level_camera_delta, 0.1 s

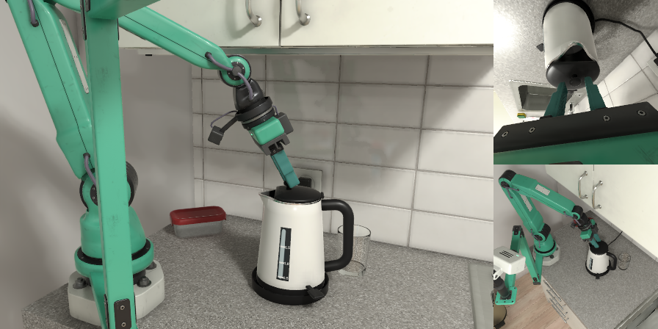R 81 205 744, 47 88 7, -15 0 99, 32. Camera 430, 0 24 97, 100 -1 0

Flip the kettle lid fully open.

R502504501500500501500
